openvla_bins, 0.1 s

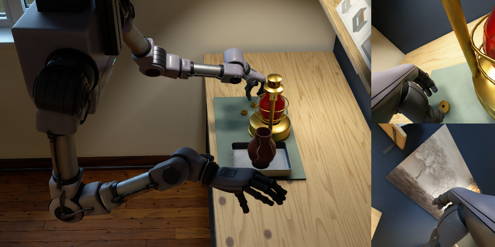R 194 197 1241, 63 75 18, 68 -43 -59, 96, tips 15 -12 123, 26 105 124, 5 106 125, -16 106 122, -40 102 103. L 282 -114 2009, 3 79 62, -85 34 -40, 36, tips 15 -21 124, 23 -72 125, 5 -72 125, -11 -40 66, -27 -38 60. Base. Camera 1230, -2 -78 -62

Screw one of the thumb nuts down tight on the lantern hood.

128 128 128 128 128 128 255 128 128 128 128 128 128 128 128 128 128 128 128 128 128 128 128 130 129 128 128 128 96 128 128 128 128 128 128 128 128 128 128 128 128 128 128 128 128 128 128
